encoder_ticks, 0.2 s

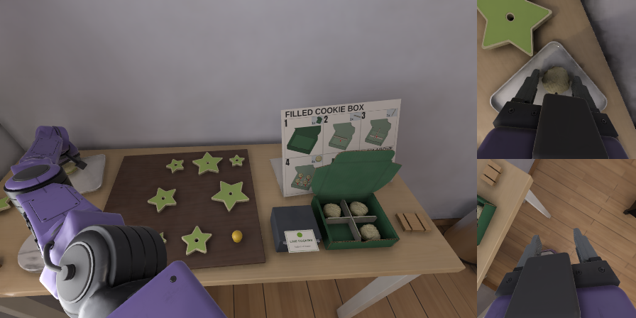R joints 126 80 54 132 -86 -81 78, 476 -292 187, 47 0 -88, 0 -100 0, 66. L joints 126 110 44 30 63 58 -163, 50 942 30, -9 46 -88, 98 19 0, 66. Torso joints 810. Base. Head 46 45. Camera 107 59 668, 49 51 -71, 72 -69 0
3482,2961,2659,3551,1069,1129,2939,66,3482,3298,2553,2388,2765,2710,195,66,810,0,0,2048,2572,2561

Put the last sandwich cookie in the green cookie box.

3482,2960,2659,3550,1069,1129,2940,66,3494,3295,2543,2379,2768,2709,190,66,810,0,0,2048,2570,2561
